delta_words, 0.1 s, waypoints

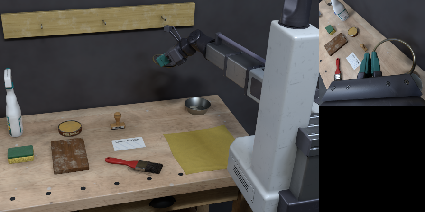R 24 773 1733, -75 60 26, 33 0 94, 4. Base. Camera 1075, 1 49 87, 100 -2 0

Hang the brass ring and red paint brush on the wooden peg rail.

R up 28 tipright 2 close 4 B500500500
